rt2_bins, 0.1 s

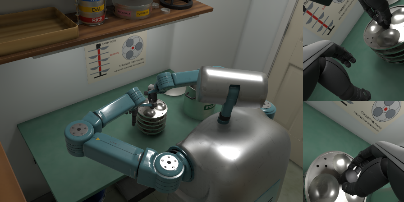R 555 -80 182, 0 1 -100, 93 -37 0, 30, tips 14 24 124, 21 69 125, 4 69 125. L 511 79 192, 0 1 -100, -94 34 0, 70, tips 15 -5 124, 21 -89 126, 4 -89 125. Base. Camera -270 620 1042, 60 -51 -62, -61 -79 6

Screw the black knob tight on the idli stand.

0 128 128 128 128 128 173 167 128 128 128 128 128 128 128 129 128 128 128 128 128 128 128 70 128 128 128 128 128 128 128 128 128 128 128 128
